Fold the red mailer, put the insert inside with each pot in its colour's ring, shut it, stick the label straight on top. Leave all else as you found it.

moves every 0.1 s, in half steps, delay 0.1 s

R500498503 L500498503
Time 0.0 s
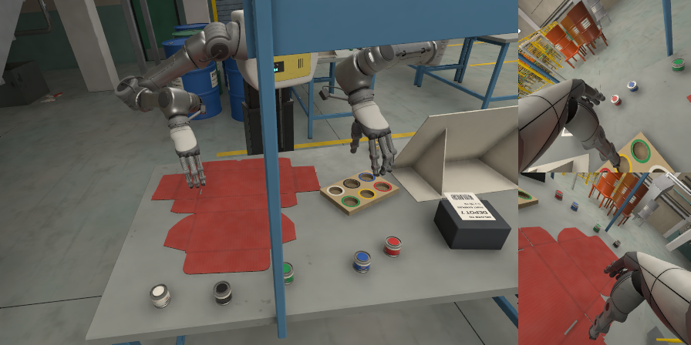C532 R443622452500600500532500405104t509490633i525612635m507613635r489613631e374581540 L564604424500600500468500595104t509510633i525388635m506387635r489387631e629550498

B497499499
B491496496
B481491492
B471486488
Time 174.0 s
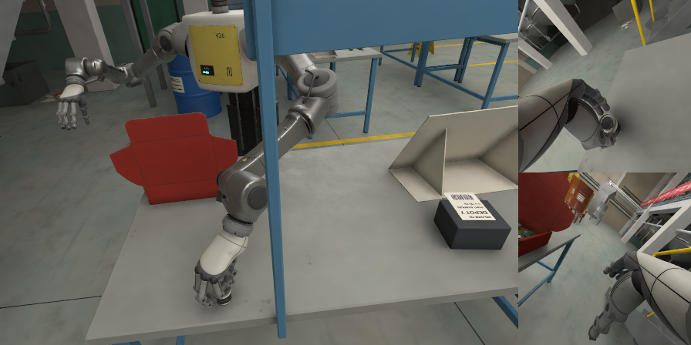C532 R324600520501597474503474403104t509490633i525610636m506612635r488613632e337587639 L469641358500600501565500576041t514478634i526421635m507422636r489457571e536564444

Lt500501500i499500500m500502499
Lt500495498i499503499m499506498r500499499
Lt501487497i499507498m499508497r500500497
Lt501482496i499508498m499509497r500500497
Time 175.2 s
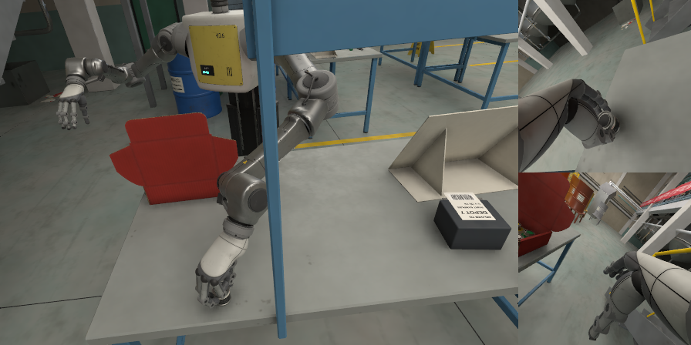C532 R324600520501597474503474403104t509490633i525610636m506612635r488613632e337587639 L469642358500600500565500576032t514475634i526427635m507426635r489456563e536564444

Lt500482496r500499498
Lt500482496
L498476506500502500500t500482496r500498499
L495438516501506498500t500482495
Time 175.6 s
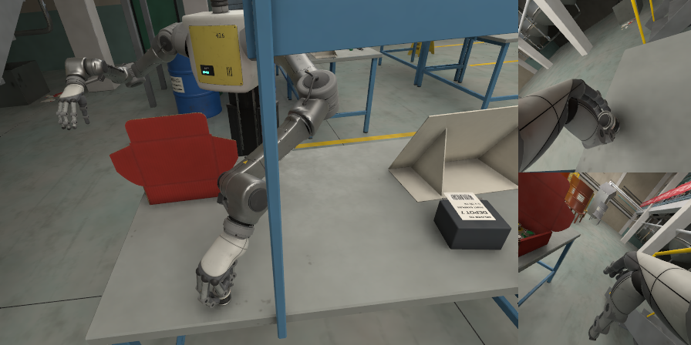C532 R324600520501597474503474403104t509490633i525610636m506612635r488613632e337587639 L469642358500600500565500576032t514475634i526427635m507426635r489455561e536564444

L486426539503512500500t500482495
L474448573506518499500t500482495
L464470593507522498500t500482496e526472502
L459476599508522496500t500482496
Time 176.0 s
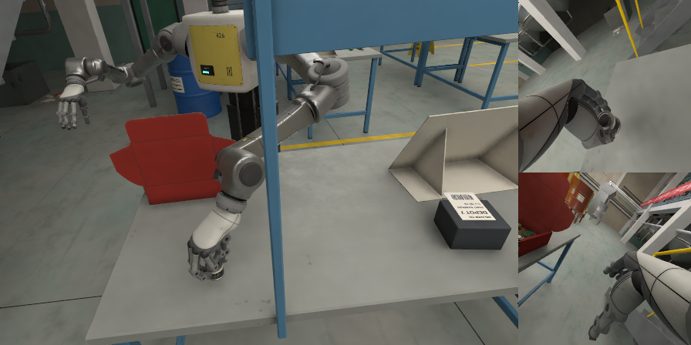C532 R324600520501597474503474403104t509490633i525610636m506612635r488613632e337587639 L465630369501600502572498569032t514475634i526427635m507426635r489453560e543558445

L460474598510518497500t500482496
L461474600508516499500t500482496
L471480580506514499500t500482496
L486490542t500482495
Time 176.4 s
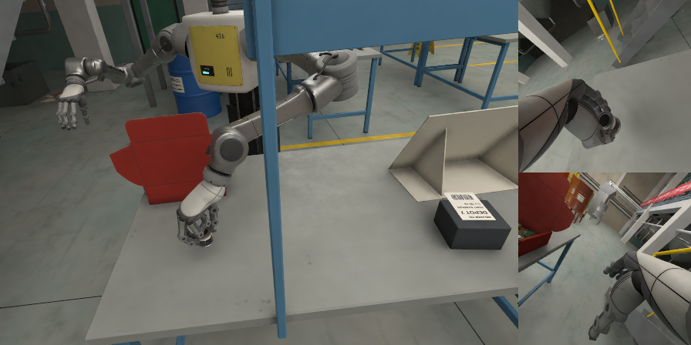C532 R324600520501597474503474403104t509490633i525610636m506612635r488613632e337587639 L457625389504600506581494559032t514475634i526427635m507426635r489453560e549553446

Lt499482495
Lt499482495
Lt499482496
L502498501502500501500t499482496
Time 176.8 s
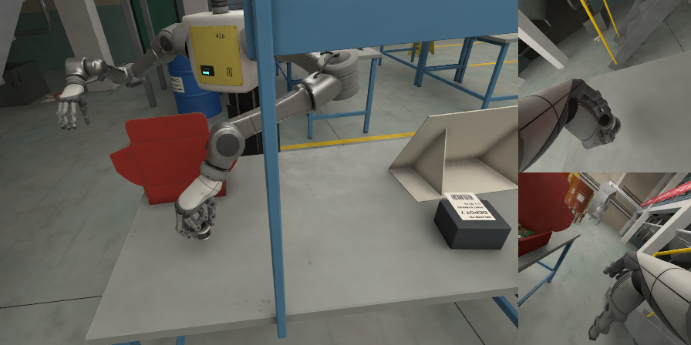C532 R324600520501597474503474403104t509490633i525610636m506612635r488613632e337587638 L456625392504600507582493557032t514475634i526427635m507426635r489453560e549552446

Lt499482496
Lt499482495 B497495506
Lt499482495 B491486517
Lt499482495 B485476529
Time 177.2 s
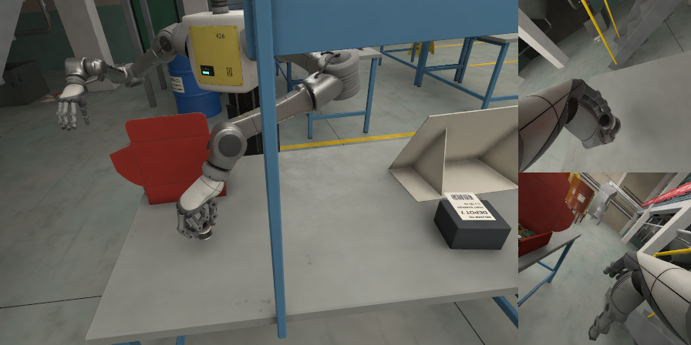C532 R325600519501597474504474403104t509490633i525610636m506612635r488613632e336587638 L457625393503600508581493558032t514475634i526427635m507426635r489453560e550552447

Lt499482496 B479467539
Lt499482496 B475459549
Lt499482496 B471452558
Lt499482495 B468447564
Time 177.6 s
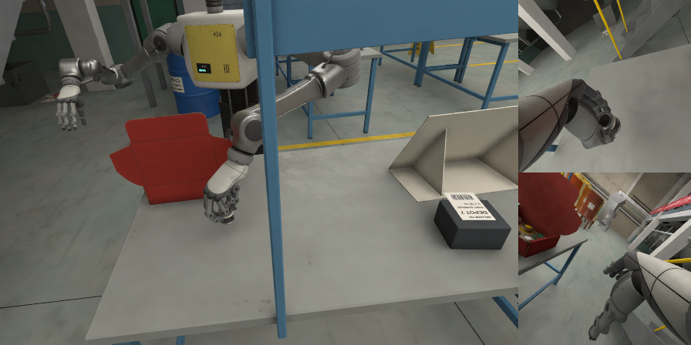C532 R324600517504597474516474405104t509490633i525610636m506612635r488613632e323587637 L472625408502600508573493568032t514475634i526427635m507426635r489453560e556552470

Lt498482495 B466443568
Lt498482495 B466441570
Lt498482496 B466442569
Lt498482496 B468445566
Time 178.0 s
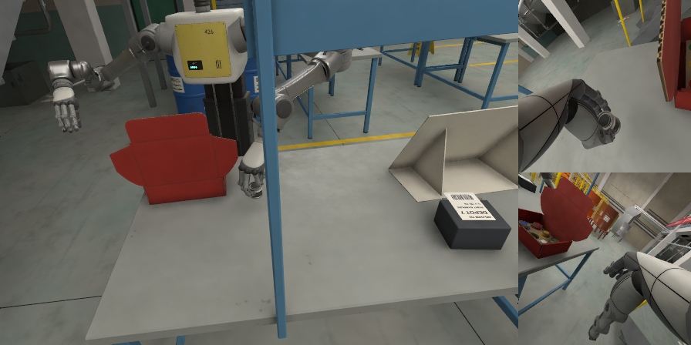C532 R325600512509597476535474410104t509490633i525610636m506612635r488613632e300587629 L491625435501600508558493581032t514475634i526427635m507426635r489453560e561552512

Lt498482496 B470449561
Lt498482495 B474456553
Lt498482495i499508498 B477463544
Lt498482495m500509497 B482472534
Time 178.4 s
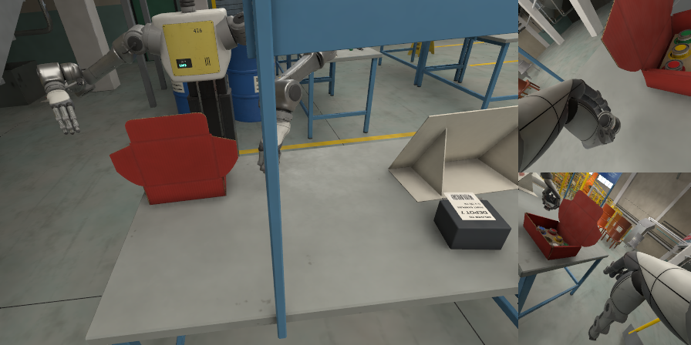C532 R325600508513597478550474417104t509490633i525610636m506612635r488613632e281587618 L503625460500600508543493590032t514475634i526427635m507426635r489453560e558553550

Lt498482495 B488482522
Lt498482496 B495492510
Lt498482496
Lt498482496
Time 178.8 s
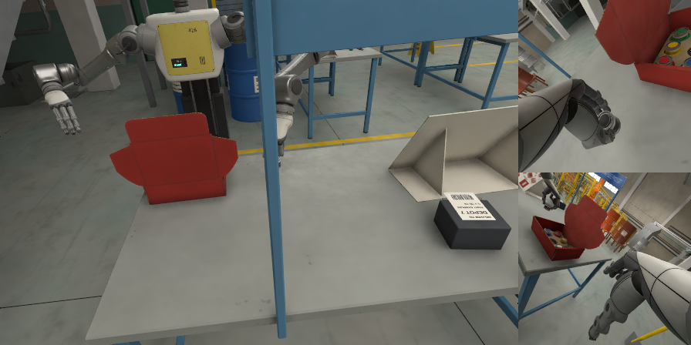C532 R326600507515597478554474420104t509490633i525610636m506612635r488613632e273587613 L505625469499600508538493592032t514475634i526427635m507426635r489453560e555553565

Lt498482495
Lt497482495
Lt497482495
Lt497482495
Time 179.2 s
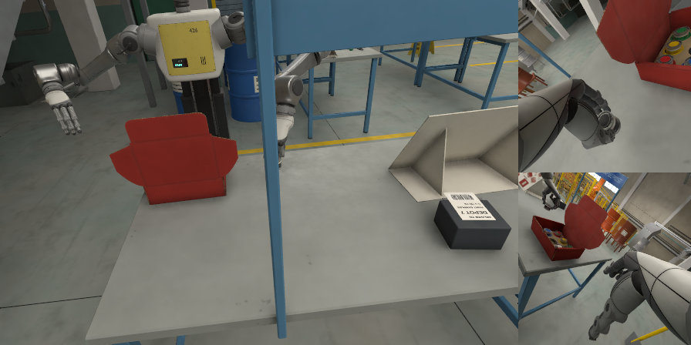C532 R326600506514597478554474420104t509490633i525610636m506612635r488613632e273587613 L506625469499600508538493592032t514475634i526427635m507426635r489453560e556552565

Lt497482495
Lt497482496
Lt497482496
Lt497482496
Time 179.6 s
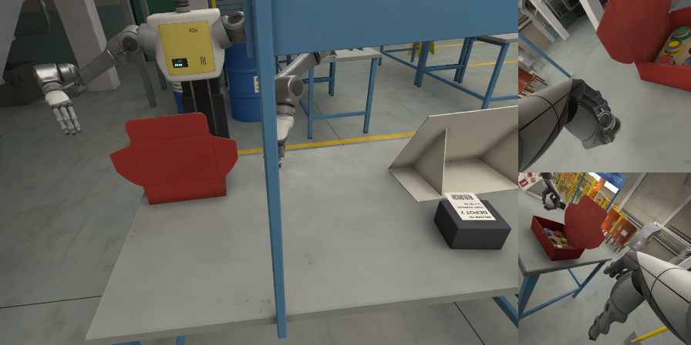C532 R326600506514597478554474420104t509490633i525610636m506612635r488613632e273587613 L506625469499600508538493592032t514475634i526427635m507426635r489453560e556552565

L483492510500506500500t497482495
L447482521504518501500t497482495
L419472532506526502500t497482495
L407468538507528500500t497482495
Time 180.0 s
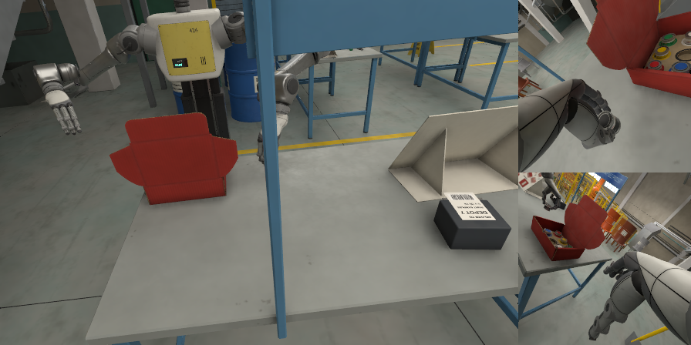C532 R326600506514597478554474420104t509490633i525610636m506612635r488613632e273587613 L499623471499599510546491588032t514475634i526427635m507426635r489453560e555552564

L406468540507526500500t497482495
L404468536506524502500t497482495
L404474529506522502500t497482496e466488458
L402478522507520500500t497482496e458492452
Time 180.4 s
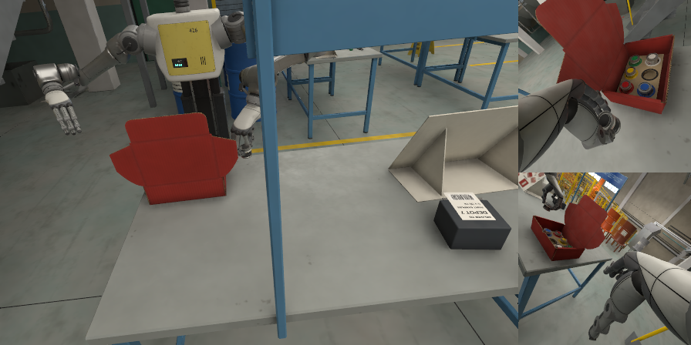C532 R326600506514597478554474420104t509490633i525610636m506612635r488613632e273587613 L479616479501599514561488578032t514475634i526427635m507426635r489453560e552550559

L399480515507518500500t497482495e452500450
L398482510506516502500t496482495e446504448
L399484505506514502500t496482495e439502445
L400486501506512502500t496482495
